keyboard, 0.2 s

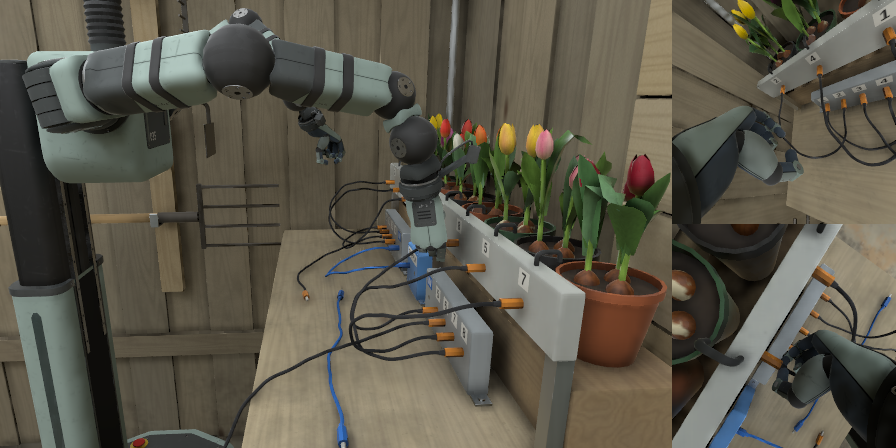R 176 241 750, 31 64 71, -4 75 -66, 0, tips 11 32 88, 16 45 92, 6 37 53, -8 36 47. L -15 165 1222, 0 100 0, -73 0 -68, 12, tips 14 -22 90, 14 -57 91, 6 -37 63, -8 -34 55. Base. Camera 1198, 0 26 97, 100 1 0

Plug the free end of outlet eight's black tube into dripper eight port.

R> d2 r2 thumb 0 -1 1 L> a1
